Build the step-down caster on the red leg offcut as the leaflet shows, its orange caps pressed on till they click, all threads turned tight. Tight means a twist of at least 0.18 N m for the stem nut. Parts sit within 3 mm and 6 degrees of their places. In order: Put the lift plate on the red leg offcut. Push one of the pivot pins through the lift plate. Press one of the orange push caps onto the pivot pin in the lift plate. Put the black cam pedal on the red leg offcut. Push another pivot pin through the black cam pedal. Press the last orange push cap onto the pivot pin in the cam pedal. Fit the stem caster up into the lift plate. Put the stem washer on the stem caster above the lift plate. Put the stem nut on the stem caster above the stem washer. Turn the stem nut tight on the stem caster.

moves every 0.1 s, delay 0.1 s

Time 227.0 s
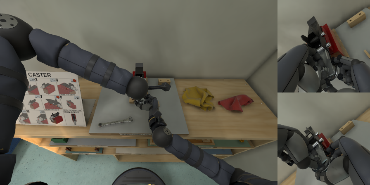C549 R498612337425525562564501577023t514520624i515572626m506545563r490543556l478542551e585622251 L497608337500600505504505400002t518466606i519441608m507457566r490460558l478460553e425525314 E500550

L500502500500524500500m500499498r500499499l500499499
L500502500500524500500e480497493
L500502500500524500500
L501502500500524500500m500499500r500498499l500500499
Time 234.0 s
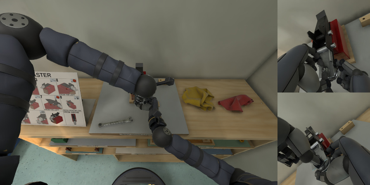C549 R498612336425525562564501577023t515520624i515572626m506545563r490543556l478542551e585622251 L497607337499600504528504404005t518468606i518439608m507455563r490459556l478458550e432525315 E500550

L499499500500522500500m500501505r500501502l500502504
L499500499501512500500m500500506r500501506l500501503
Lm500501505
Lm500501503l501500502
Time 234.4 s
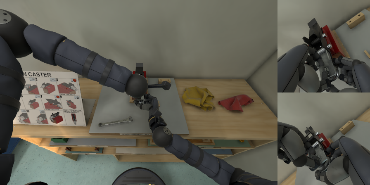C549 R498611337425525562564501577023t515520624i515572626m506545563r490543556l478542551e585622252 L497606337500600505505505400005t518468607i518438608m507455568r490460560l478459554e426523313 E500550

Lr500500502
hold
L500499500499497500500l500500501
L500500500499480500500l500501501
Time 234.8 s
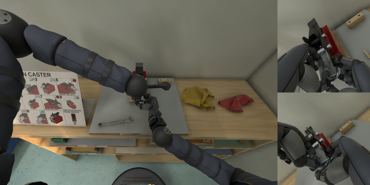C549 R498611337425525562564501577023t515520624i515572626m506545563r490543556l478542551e585622252 L497606337500600505506505400005t518468607i518438608m507457570r490460563l479460555e426523313 E500550

L500500499500466500500e531506506
L501501499500474500500
L501501499
L499502499m500500502r500500501l501500502
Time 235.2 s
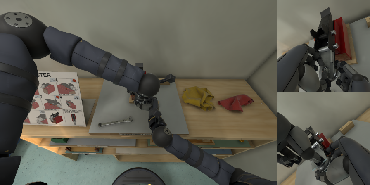C549 R498611336425525562564501577023t515520624i515572626m506545563r490543556l478542551e585622251 L497606337499600504538504408004t518467607i518438608m507457570r490460563l478460556e434525315 E500550

L499503499m499500503r500500502
L500503500l500500502
L501502500t500501500
Lm500500501
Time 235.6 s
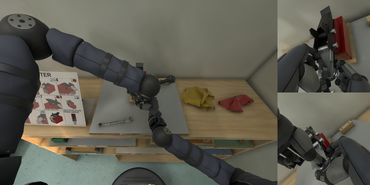C549 R498611337425525562564501577023t515520624i515572626m506545563r490543556l478542551e585622251 L497608337499600504539504408004t518468607i518438608m506457573r490460565l479461558e435526315 E500550

hold
hold
hold
Lt500496500i500504500m500500501r500500501l501500501
Lt500495500i500505500
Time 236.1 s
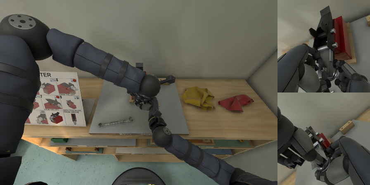C549 R498611337425525562564501577023t515520624i515572626m506545563r490543556l478542551e585622251 L497608337499600504539504408005t518468607i518438608m506457573r490460565l478461559e435526315 E500550

Lt499500500
L499500500t500497498i501503498
Lt501489494i502510494m500500498r500500498l500500498
Lt502481489i503516489m500500497r500500497
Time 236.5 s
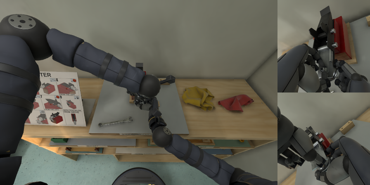C549 R498611337425525562564501577023t515520624i515572626m506545563r490543556l478542551e585622251 L497608337499600504539504408003t517467607i518441608m506457574r490460566l479461560e435526315 E500550

Lt503480488i504517489m500500497r500500497l500500497
Lt503479487i504518488m500500497r500500497
Lm500500497r500500497l501499498
Lm500500497r500500497l501499498
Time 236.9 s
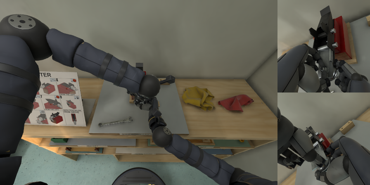C549 R498611337425525562564501577023t515520624i515572626m506545563r490543556l478542551e585622252 L497608337499600504539504408002t518466607i518441608m506457570r490460563l479460556e435526315 E500550

Lm500500497r500500497l500499498
L500500500500501500500
L500501500500508500500i504519488m500500497r500499497l500500498
L500502500500515500500
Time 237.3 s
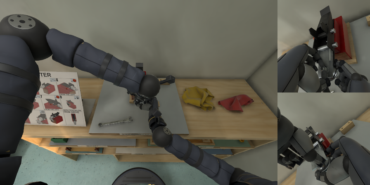C549 R498611337425525562564501577023t514520624i515572626m506545563r490543556l478542551e585622252 L497608337499600503538504408001t518466607i518441608m506457567r490460559l479459554e435526315 E500550

L500502500500518500500t502479487m500499498l500499498
L500502500500519500500e486496497
L500502500500519500500m500499498r500499499l500499499
L500502500500518500500
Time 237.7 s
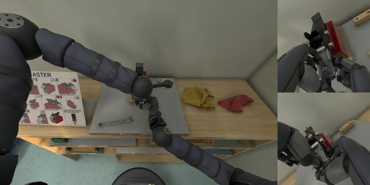C549 R498612337426525562564501577023t514520624i515572626m506545563r490543556l478542551e585622252 L497608337500600504515504401002t520466607i518441608m506456564r490459557l478458552e429525315 E500550

L500502500500511500500
L500502500500505500500i504519487m500499500r499498499
L501502500
Rt505517496
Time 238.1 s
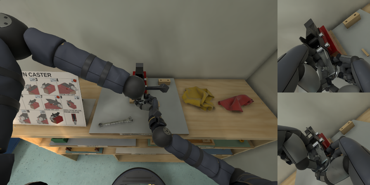C549 R498612337426525562564501577023t514520624i515572626m506545563r490543556l478542551e585622251 L497608337501600504499504400002t520466607i518441608m506456563r490458556l478458551e424525314 E500550

hold
Lt499489494i502511494
Lt501500500i500501500
Lt500502500i500499500
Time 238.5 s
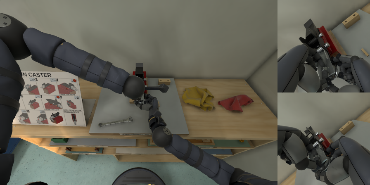C549 R498612337426525562564501577023t515520624i515572626m506545563r490543556l478542551e585622251 L497608337501600504499504400003t520466607i518441608m506455563r490457556l478458551e424525314 E500550

Lt500502500i500498500
L500502499i500498500
hold
L500500499500497500500
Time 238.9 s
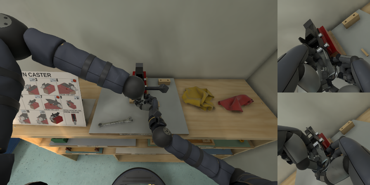C549 R498612337425525562564501577023t515520624i515572626m506545563r490543556l478542551e585622251 L497608337501600504498504400005t520468606i518439608m506455563r490457556l478458551e424525313 E500550

L500499499500491500500
L500497499500490500500t501501501
L500495499t501501501
L500494500t500500501i500499500m500501502r500501502l500501501
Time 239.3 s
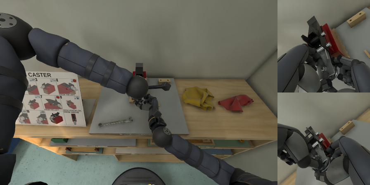C549 R498612336425525562564501577023t515520624i515572626m506545563r490543556l478542551e585622251 L497608337500600504508504400006t520468606i518439608m506455563r490457556l478458551e426525314 E500550

Lt498499500m500502506r500502504l500502503
Lm500502507r501503505l501502506
Lt498499499m500501507r500501506l500500504
Lm500500505l500500503
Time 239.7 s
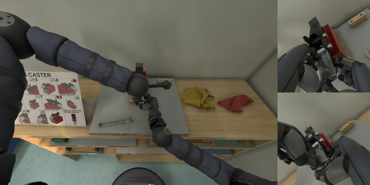C549 R498612337425525562564501577023t516520624i515572626m506545563r490543556l478542551e585622251 L497606337500600504509504400005t519468607i518438608m506457569r490460561l478460556e426524314 E500550

L500501499500497500500r500500504l500500502e506498500
L500503499501491501500t499500500m500499502r500500502
L500504500501490501500r500500502
Rt502517496 L500503500l501500501
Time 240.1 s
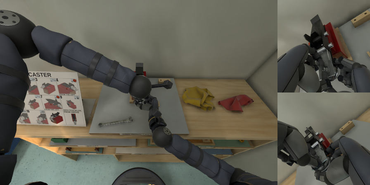C549 R498612337425525562564501577023t516520624i515572626m506545563r490543556l478542551e585622251 L497607337499600505517505402005t518468606i518438608m506457573r490460565l478460558e429524314 E500550

L500502500
Ll501501501
hold
hold
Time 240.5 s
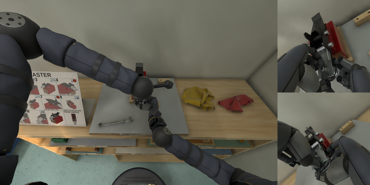C549 R498612337425525562564501577023t515520624i515572626m506545563r490543556l478542551e585622251 L497608337499600505519505402006t517468606i518438608m506456574r490460566l479461559e430525315 E500550

Li500505500
hold
Li500506500
Li500501499
Lt501491496i502507495m500500499r500500499l500500499
Lt502484492i503514491m500500497r500500497l500500497
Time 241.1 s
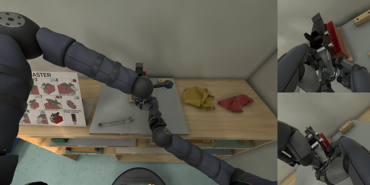C549 R498612337425525562564501577023t514520624i515572626m506545563r490543556l478542551e585622251 L497608337499600505519505402004t517468607i518442608m506456574r490460566l479461559e430525315 E500550

Lt503479488i504518488
Lm500500497r500500497l501500497
Lt503479487i504519487m500500497r500500497
Lm500500497l501499498
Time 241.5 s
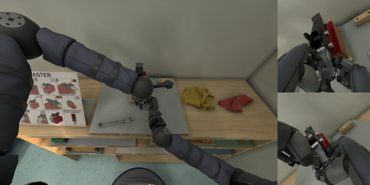C549 R498612337425525562564501577023t514520624i515572626m506545563r490543556l478542551e585622251 L497608337499600505519505402002t517467607i518442608m506456570r490460562l479461556e430525315 E500550

Lm500500497r500500497l500499498
hold
Lm500500497r500499497l500500498
L499501500500504500500
L499502500500511500500m500500497r500499498l500499498
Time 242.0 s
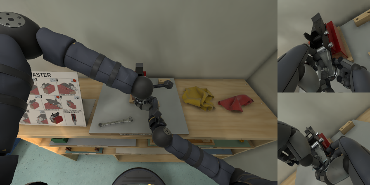C549 R498612337425525562564501577023t514520624i515572626m506545563r490543556l478542551e585622251 L497608337499600505519505402002t517467607i518442608m506456566r490460559l479460553e430525315 E500550

L499502500500517500500
L499502500500519500500e483497496
L500502500500519500500t501479487m500499499r499499499l500499499
L501502500500519500500
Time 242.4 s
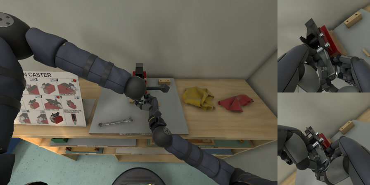C549 R498612337425525562564501577023t514520624i515572626m506545563r490543556l478542551e585622252 L497608337500600505498505400002t520467607i518442608m506456563r490459557l478459551e424524314 E500550

L501502500500515500500
L501502500500508500500
hold
hold
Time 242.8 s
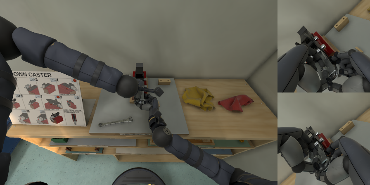C549 R498612337426525562564501577023t514520624i515572626m506545563r490543556l478542551e585622252 L497608337501600505479505402003t521467607i518442608m506455563r490458556l478458551e419524312 E500550

hold
Lt499489494i502511494
Lt501500500i500501500
Lt500502500i500499500
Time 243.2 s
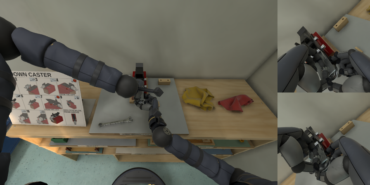C549 R498612337426525562564501577023t514520624i515572626m506545563r490543556l478542551e585622252 L497608337501600505478505403003t520467607i518442608m506455563r490458556l478458551e419524312 E500550

Lt500503500i500497500
Rt505517497
L500502499
L500500499500497500500
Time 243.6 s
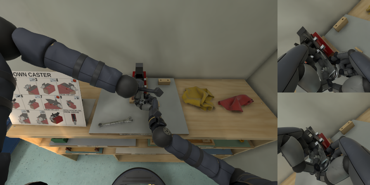C549 R498612337425525562564501577023t514520624i515572626m506545563r490543556l478542551e585622251 L497608337501600505478505403006t520469606i518439608m506455563r490458556l478458551e419524312 E500550

L499499499500491500500
L500497499500491500500t501502501
L500495499500495500500e505493499
L500494499t499499501i499499500m500501503r500501502l500501501e502493498
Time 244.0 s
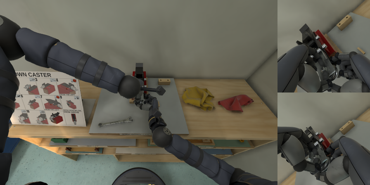C549 R498612336425525562564501577023t515520624i515572626m506545563r490543556l478542551e585622251 L497608337501600505485505401007t520470606i518439609m506455563r490458556l478458551e421524313 E500550

Lt498498500m500501507r501503503l501503503
Lt497498499i500500499m500502507r500501506l500501504
L500500500t498498499m500500506r500500504l500501503
Lm500500505r500501503l500499504
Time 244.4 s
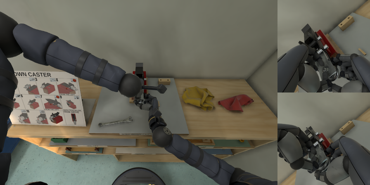C549 R498611337425525562564501577023t515520624i515572626m506545563r490543556l478542551e585622252 L497606337501600505488505401006t519469607i518438608m506457569r490460560l478460554e421522312 E500550

L500500499500496500500m500500502r500500502l501501504
L500500499500487500500m500500502r500500502l501501504
Rt503517496 L500500500500486500500r500500502
L501501500500493500500r500500502
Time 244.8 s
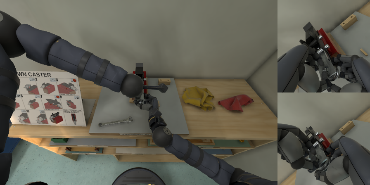C549 R498611337425525562564501577023t516520624i515572626m506545563r490543556l478542551e585622252 L497606337500600504497504400004t518468606i518438608m506457573r490460564l479461559e424523313 E500550

L500502500500498500500
L499502500
L499503500
L500503500
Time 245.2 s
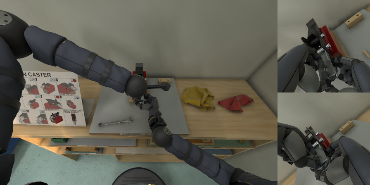C549 R498611337425525562564501577023t515520624i515572626m506545563r490543556l478542551e585622252 L497607337500600504503504400005t518468606i518438608m506457574r490460565l479461560e426524313 E500550

L500502500
Lt499500500
hold
hold
